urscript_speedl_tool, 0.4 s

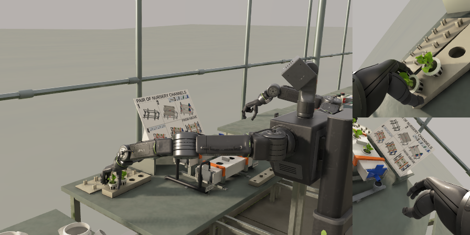R 413 489 2001, -13 99 5, -92 -14 37, 27, tips 12 19 104, 20 59 106, 6 60 106, -8 34 56, -18 33 50. L -264 679 1507, -9 100 -2, 78 6 -62, 58, tips 13 -4 105, 18 -75 105, 3 -75 105, -10 -75 102, -22 -73 92. Base. Camera 1545, 0 24 97, 100 -2 0

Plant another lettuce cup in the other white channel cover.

speedl(in_tool([0.000, 0.000, 0.000, 0.00, 0.00, 0.00]), a=5) # right
rq_move(168) # right
set_thumb([0.000, 0.000, 0.000]) # right
set_index([0.000, 0.000, 0.000]) # right
set_middle([0.000, 0.000, 0.000]) # right
set_ring([0.000, 0.000, 0.000]) # right
set_little([0.000, 0.000, 0.000]) # right
speedl(in_tool([0.000, 0.000, 0.000, 0.00, 0.00, 0.00]), a=5) # left
rq_move(148) # left
set_thumb([0.000, -0.030, 0.000]) # left
set_index([0.000, 0.032, 0.000]) # left
set_middle([0.000, 0.032, 0.000]) # left
set_ring([0.000, 0.034, 0.000]) # left
set_little([-0.001, 0.031, 0.001]) # left
set_base([0.000, 0.000, 0.000])
